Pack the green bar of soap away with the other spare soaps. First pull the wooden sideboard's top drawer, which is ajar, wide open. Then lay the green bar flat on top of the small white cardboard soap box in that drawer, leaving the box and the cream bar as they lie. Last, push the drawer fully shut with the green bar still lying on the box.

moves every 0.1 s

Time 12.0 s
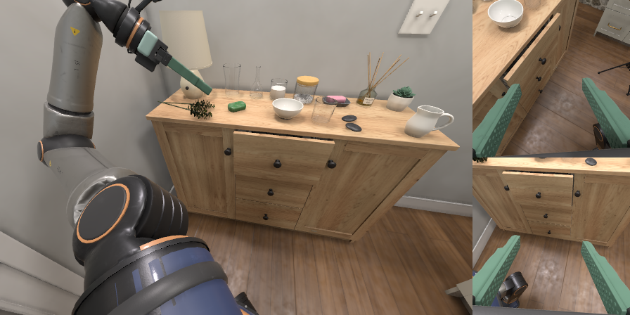C540 R577534261490561579599517500080e608549171 L482537359570568522537491408080e411558322

L500500500500500500480
L504505502500498501500
L511512504499495501500
L519522508498492502500
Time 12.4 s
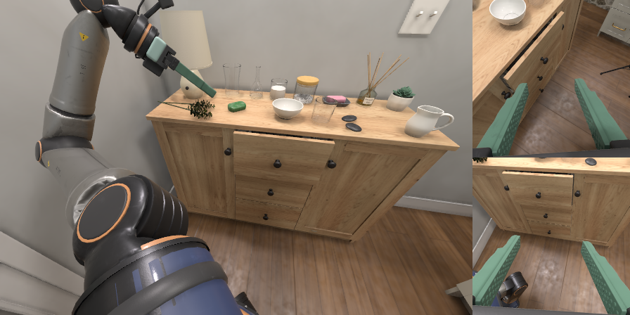C540 R577534261490561579599517500080e608549171 L486541360568569525542491410060e411558322

L526531512498488503500
L531536513497486504500
L532538513497485504500
L534541513497484503500e507494510
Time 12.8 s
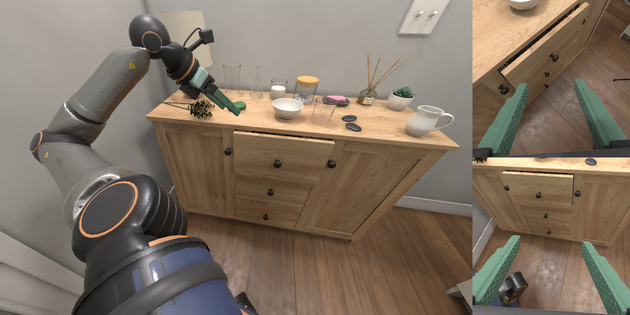C540 R577534261490561579599517500080e608549171 L499558366558574535561490421060e411556322

L533540512498484502500
L533540512498484502500
L533541512498484502500
L532540511498484502500
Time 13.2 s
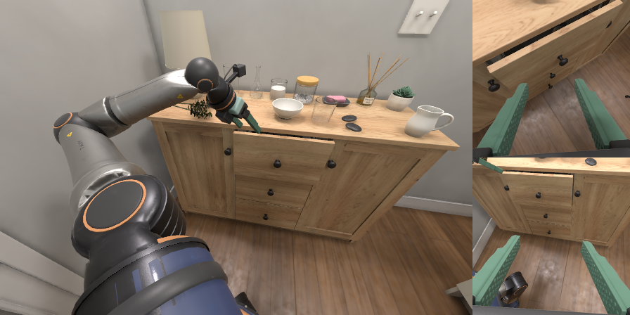C540 R577534261490561579599517500080e608549171 L514576370546577544578489438060e418552330

L532541510498484502500
L531542509499484501500
L531542508500483500500
L530542507501483500500
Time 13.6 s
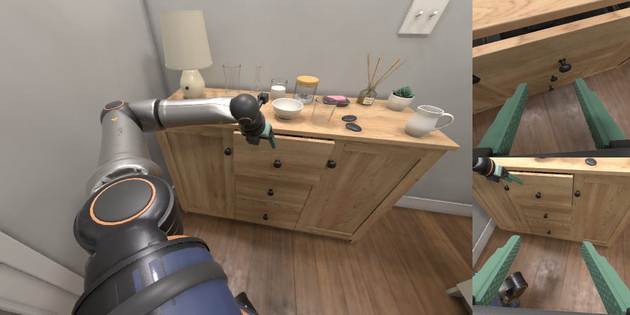C540 R577534261490561579599517499080e608549171 L528594374533579552591489459060e434551342

L530542507501484501500
L527542508501485501500e548511517
L524540510501487501500e543509512
L518533510501491500500e532511506
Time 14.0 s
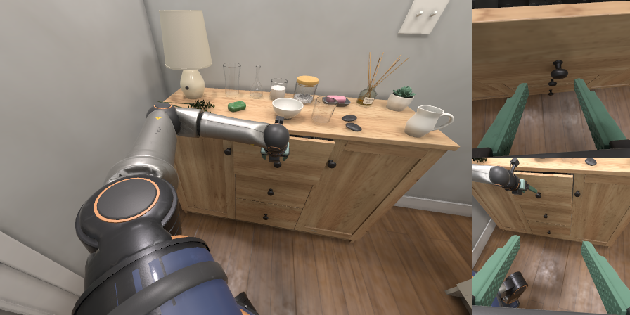C540 R577534261490561579599517500080e608548171 L539613377520579558597491479060e455556350

L510522510501495500500e517510502
L504513507e508504501
hold
hold
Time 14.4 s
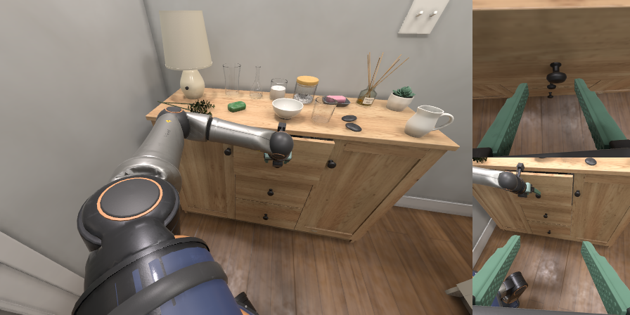C540 R577534261490561579599517500080e608549171 L541618380518579559598491482060e460558351

hold
L500501501500500500496
L504508504
L507515508
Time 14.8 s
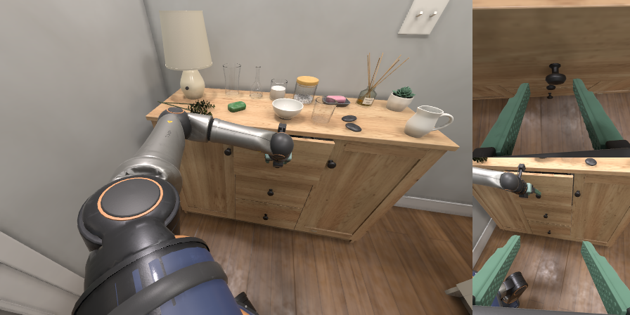C540 R577534261490561579599517500080e608549171 L543620381519579559598491482056e461559351

L509521512
L509523514
L507519512
L504512509
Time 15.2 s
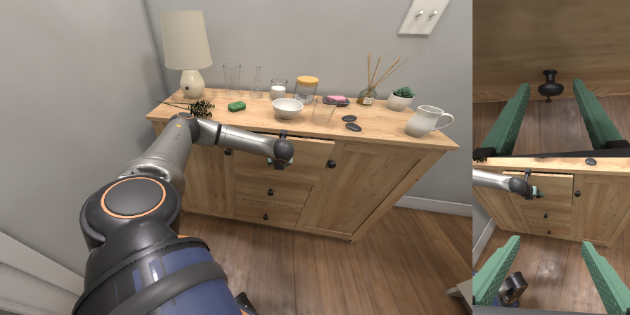C540 R577534261490561579599517500080e608549171 L546629386518579559598491482056e465562351

L501506505
hold
L500500500
L500500500500500500460
L500500500500500500460
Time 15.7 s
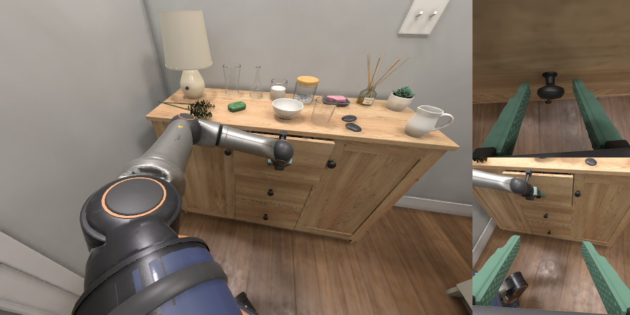C540 R577534261490561579599517500080e608549171 L546630387519579559598491482051e466563351

L500500500500500500460
L500500500500500500460
L501500500500500499466
hold
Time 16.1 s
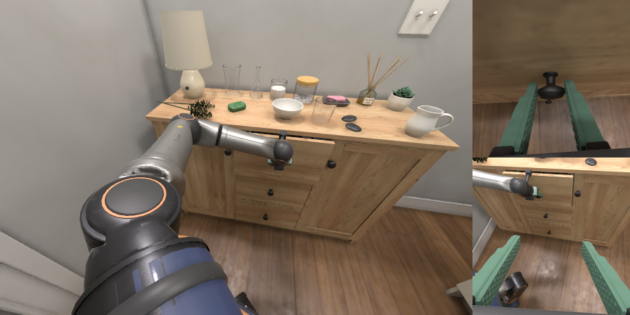C540 R577534261490561579599517500080e608549171 L546630387519579559598491482034e466563351

hold
hold
L500500496
L498500489
L496500476
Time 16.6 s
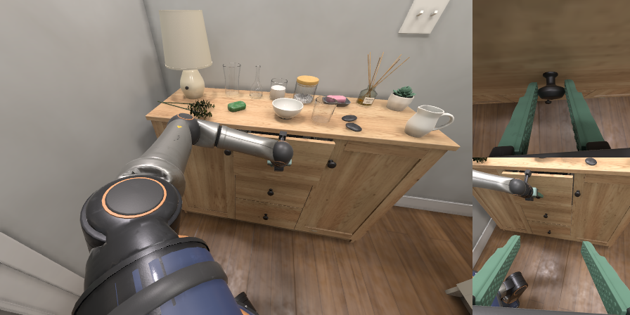C541 R577534261490561578599517500080e608549170 L545630385519578560598490481034e465563350

L494500464
L493500457
L493500452499500501500
L493500449
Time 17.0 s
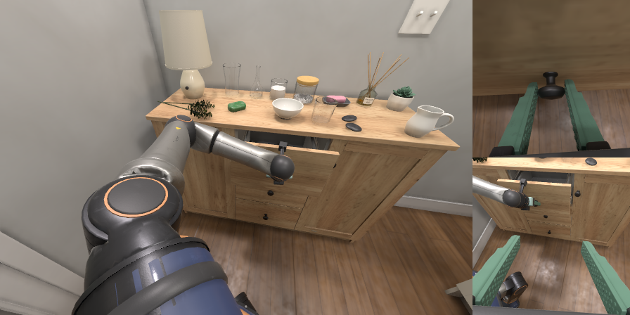C541 R577534261490561578599517500080e608549170 L542630368519578560598490482034e463564350

L493501447
L493501447
L493501448
L494501449499501500500
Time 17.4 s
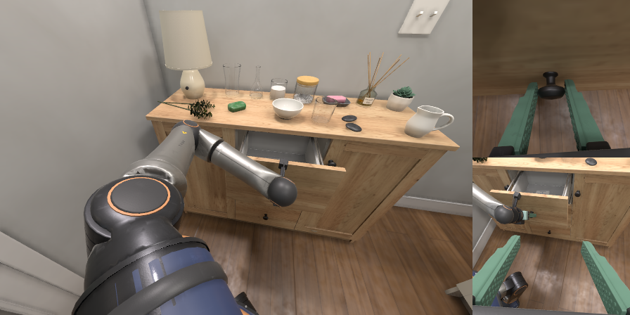C540 R577534261490561578599517500080e608549171 L538630348519578560598490482034e467567350

L494501449
L495500452498502500500
L496500459497503500500
L497500467
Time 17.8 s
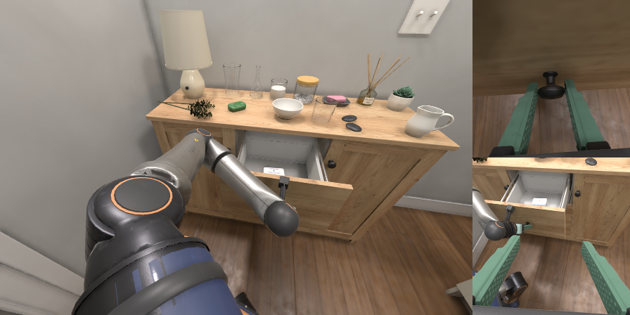C540 R577534261490561578599517500080e608549171 L535630331519578559598490481034e474573348

L498500476498503500500
L499500484498503500516
L499500492
L498499499
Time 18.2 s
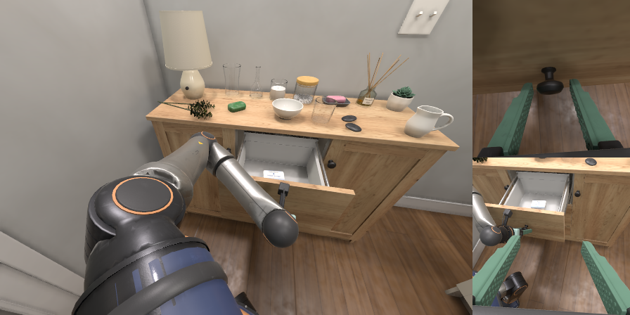C540 R577534261490561579599517500080e608549171 L534630327521579558597490479050e477575348

L499500502
hold
hold
hold
L499492496500500500528e506494501
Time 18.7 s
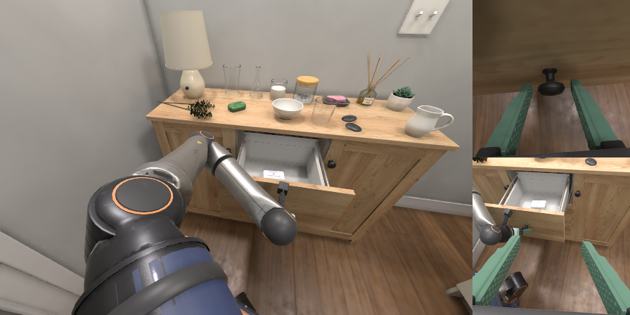C540 R577534261490561579599517500080e608549171 L534630327521579558597490478050e476575348

L499483491500500501500e515487502
L501472489499499504500e524477503
L504462489498499507500e530464503
L506454493497499509500e527452502
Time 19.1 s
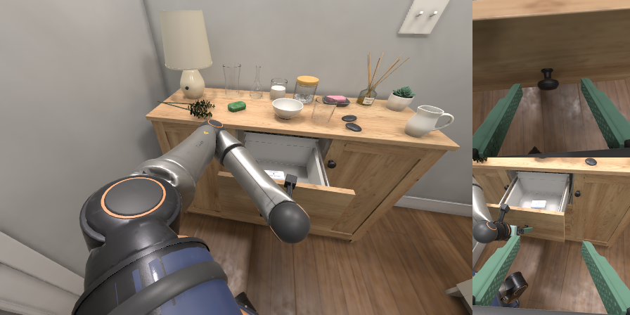C540 R577534261490561579599517500080e608549171 L534618323516581557598495479078e485564349

L506451498497500510500
L505451506497502509500e502445499
L504452514497505508500e486437499
L500456523497508506500e467450499
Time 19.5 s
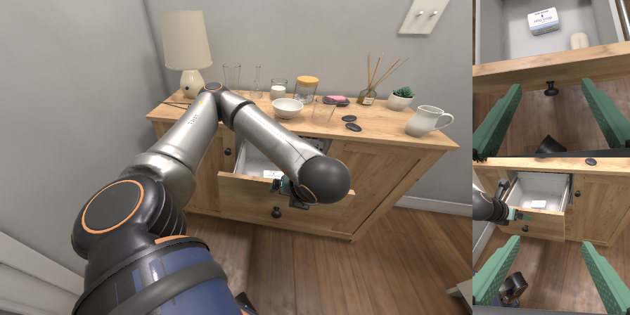C540 R577534261490561579599517500080e608549171 L536596326507584554597508475078e486540349

L496463531497510504500e454468500
L493469539497512502500e445488502
L491476543498513500500e444506502
L489481545498513499500
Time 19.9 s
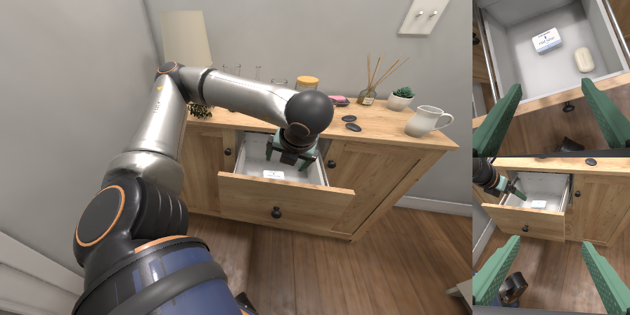C540 R577534261490561579599517500080e608549171 L534582342513587548590510458078e464534349

L487484547498513498500
L486487546499512498500
L485489547500511498500
L484490547500511498500
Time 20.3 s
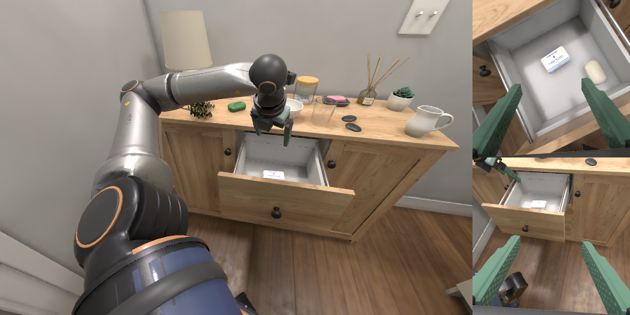C540 R577534261490561579599517500080e608549171 L528576363524587543582506443078e445542347

L482491547500510498500
L482492546500509499500
L482493546501509499500
L481493547501508499500
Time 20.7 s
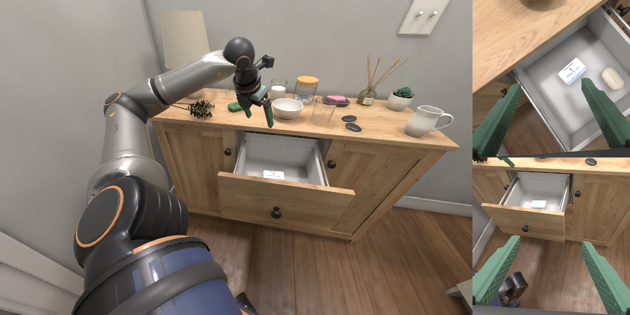C540 R577534261490561579599517500080e608549171 L520572384532586539573504431078e436547344

L481494547501507499500
L482494547502507499500
L480495547502507499500
L480495546502506499500
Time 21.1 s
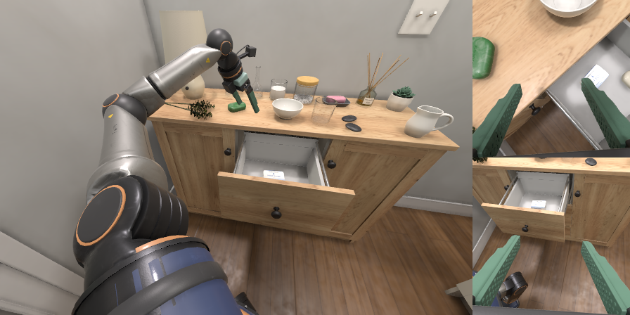C540 R577534261490561579599517500080e608549171 L512569405537585536565504424078e437547344

L481496546503506499500
L481498548503505499500
L481499547503504499500
L483501542503504500500e525487508
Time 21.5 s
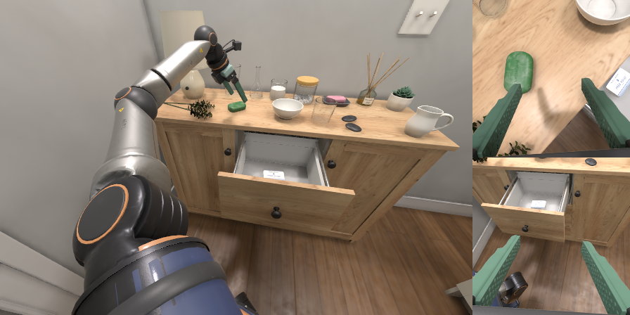C540 R577534261490561579599517500080e608549171 L503568426541584536559505420078e444544347

L487504536503504500500e528487507
L490505529
L494509520502501500500
L498508512
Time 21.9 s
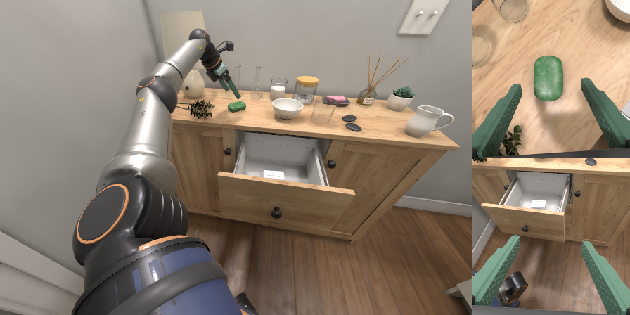C540 R577534261490561579599517500080e608549171 L498571438543583536556507417078e456540349

L500504505
hold
L500500500
hold
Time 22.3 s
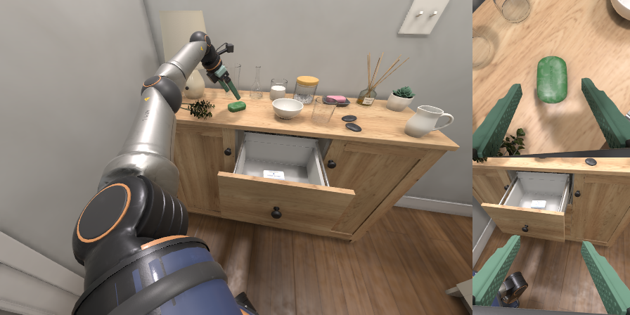C540 R577534261490561579599517500080e608549171 L498572440543582537556508417078e457540350

L502505502
L505514505501499501500
L507522508502499501500
L507528509502499501500
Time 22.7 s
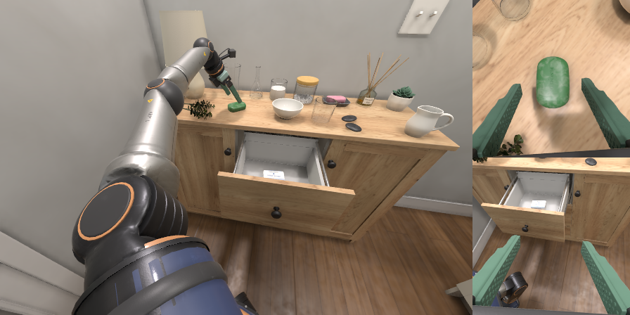C540 R577534261490561579599517500080e608549171 L500578441542582538556509418078e458542350

L507527508502499500500
L505520506
L502512503
L501505501
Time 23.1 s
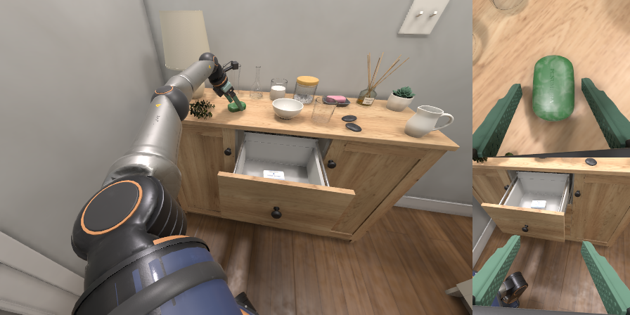C540 R577534261490561579599517500080e608549171 L502587444542582540557511419078e461546351

hold
L500500500
L500500500500500501460
L501500500500500501460
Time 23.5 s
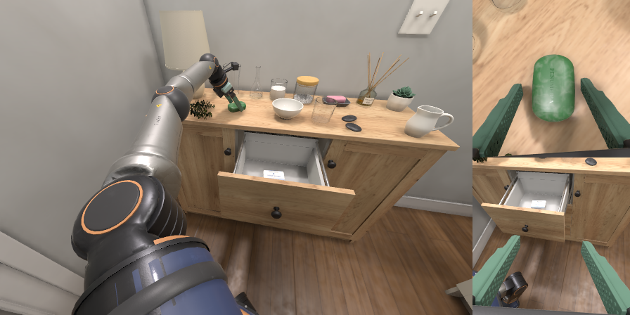C540 R577534261490561579599517500080e608549171 L502588444541582540557511419071e461546351

L501500500500500500460
L499500500500500500460
L499500500500500500460
L500500500500500500490
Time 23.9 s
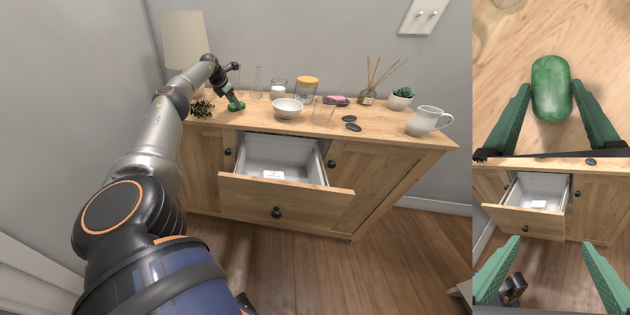C540 R577534261490561579599517500080e608549171 L502587444541582540557511419053e461546351

L500500500500500500490
L500500500500500500490
L500500500500500500490
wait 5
L501491497
L503482492500502499500
L507477480500506498500
L511478467499509498500
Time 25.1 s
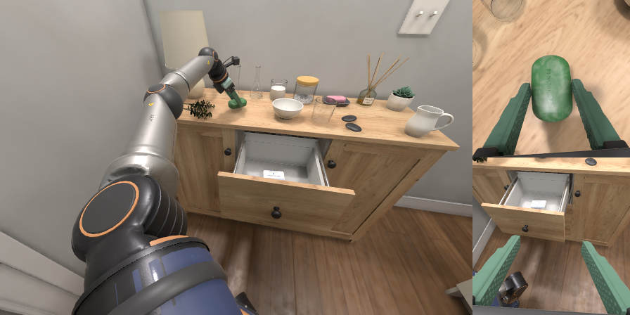C540 R577534261490561579599517500080e608549171 L504581440544581538554511416053e455544350

L514483456498511497500
L517491451498513497500
L518497450498514497500
L519501450498514497500
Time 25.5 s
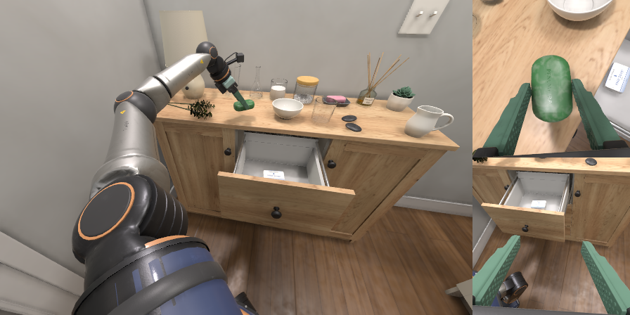C540 R577534261490561579599517500080e608549171 L511576419553580528538507408053e440547345

L520505450498515498500
L521508451498514498500
L522515453499513499500
L522521457499513499500
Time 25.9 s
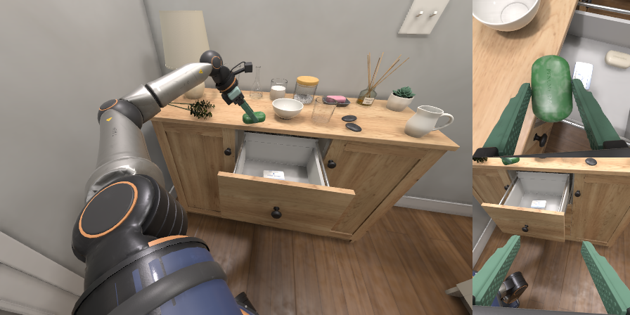C540 R577534261490561579599517500080e608549171 L520580398559579516519505402053e433550342

L523529465499512500500
L524535473500510501500
L523541481502508501500
L522545487502506501500
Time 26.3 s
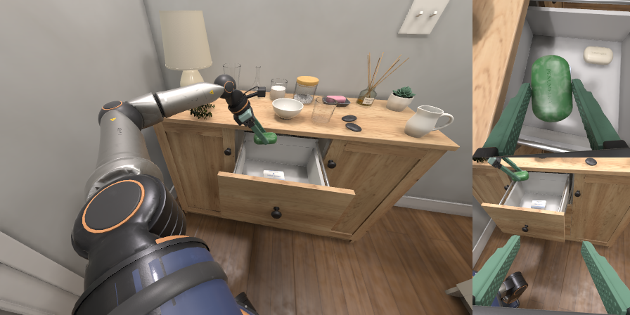C540 R577534261490561579599517500080e608549171 L530596385560580507503506400053e433551342

L520546493502504502500
L519546497503503502500
L517547501503503501500
L514546502503502501500
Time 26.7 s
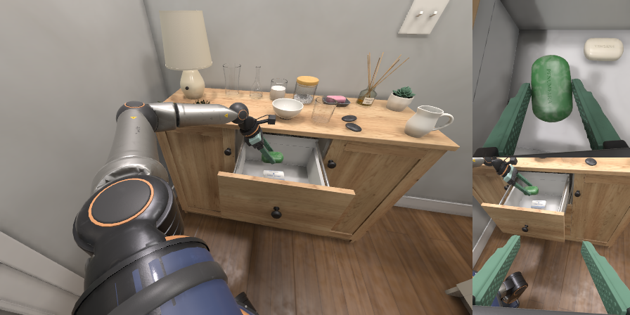C540 R577534261490561579599517500080e608549171 L539617383558581506497509400053e442553346

L510540502502501501500
L507533502501501501500e517500507
L503524502e514497505
L502514502501500500500e507499502
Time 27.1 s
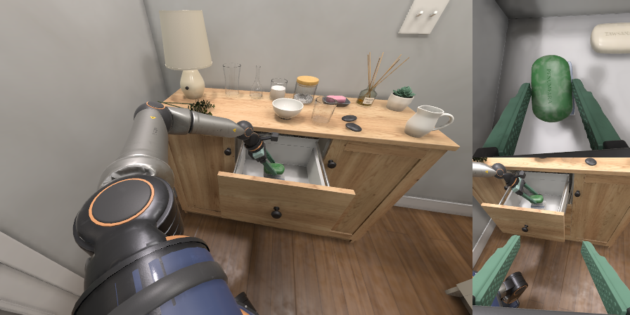C540 R577534261490561579599517499080e608549171 L542631383557582506495511401053e449554349

L500508500e504503501
hold
hold
hold
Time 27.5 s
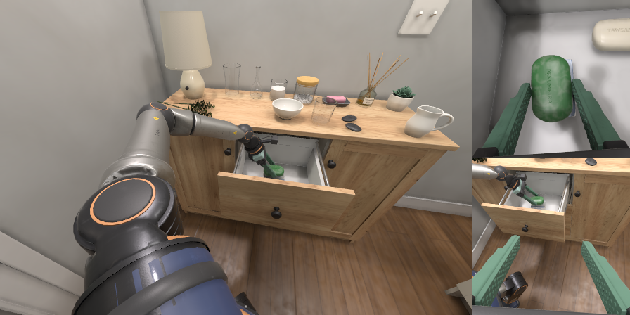C540 R577534261490561579599517500080e608549171 L542634383557582506495511401053e450555349

L500501500
L500503500
L500505500
L500505500
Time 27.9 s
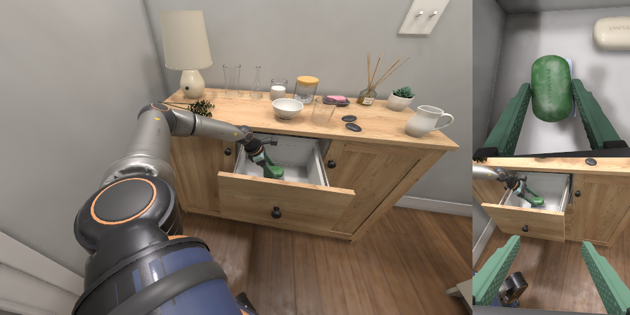C540 R577534261490561579599517500080e608549171 L542635383557582506495511401053e450555349

L500505500
L500505500
L500506500
L500506500
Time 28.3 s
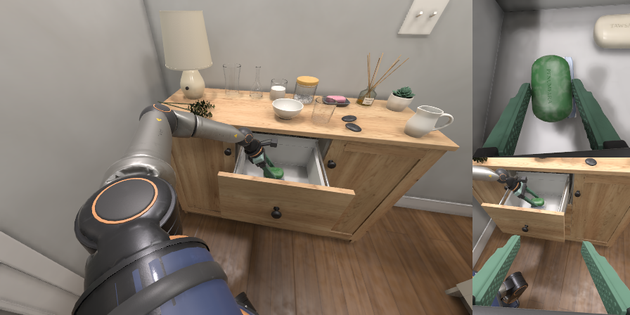C540 R577534261490561579599517500080e608549171 L542637383558582507495511401053e451556349

L500500500
hold
hold
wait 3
L499500500500500500519
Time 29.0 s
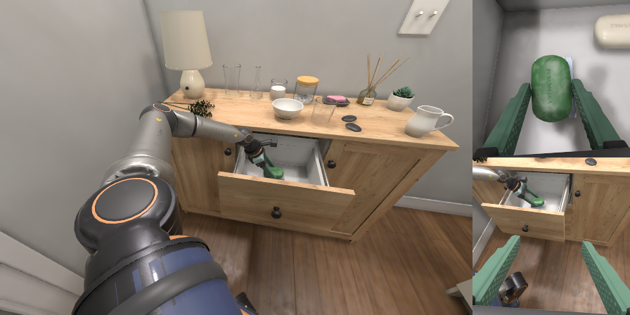C540 R577534261490561579599517500080e608549171 L542637383557582506495511401053e451556349

hold
hold
hold
hold
hold
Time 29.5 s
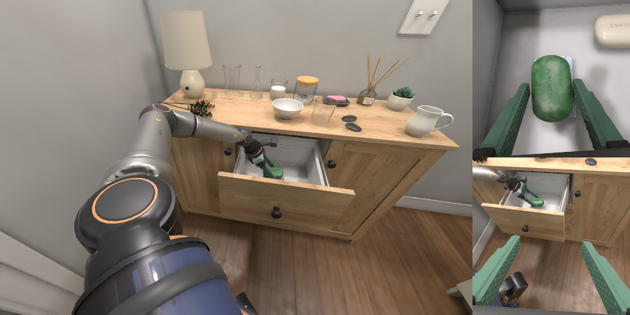C540 R577534261490561579599517500080e608549171 L542637383557582506495511401061e451556349

hold
hold
hold
hold
L499492499
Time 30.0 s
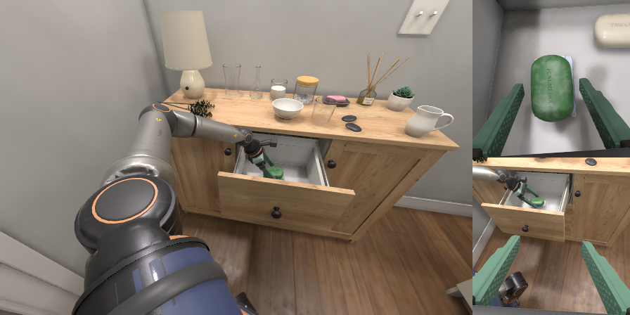C540 R577534261490561579599517500080e608549171 L542637383557582506495511401072e451556349

L498482497500499501500
L498473493500496501500
L500468488500493501500
L502462482500490502500
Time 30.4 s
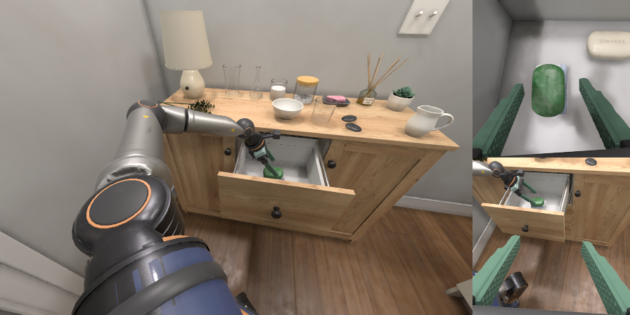C540 R577534261490561579599517500080e608549171 L541624379555583511502511401072e445553347

L504459476500487502460
L505459472500484502460
L504462471500483502460
L505464469500482503463
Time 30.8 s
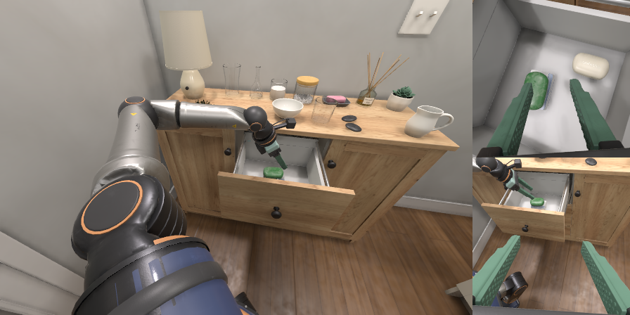C540 R577534261490561579599517500080e608549171 L543606367549584524525513404044e442550346

L505467467500482503500
L505470465500482502500e523484506
L504474464500482501500e528481506
L503476462500482501500e534482506
